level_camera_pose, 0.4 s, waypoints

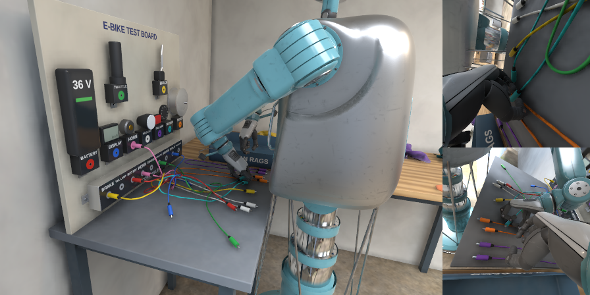R 139 341 1021, 22 98 3, -67 17 -72, 12, tips 17 28 106, 18 66 108, 6 43 74. L 99 427 932, 27 89 37, -75 -5 66, 12, tips 17 -28 106, 17 -66 107, 7 -43 74. Base. Camera 429, 1 30 95, 100 -4 0
R535585505522598503433517428012t500500500i500500500m500500500 L525607483527589537425495566012t500500500i500500500m500500500 B500500500

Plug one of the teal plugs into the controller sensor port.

R535585505522597503433517428013i499500500m500501501 L525608482526589537425494566004t500495500i500506501
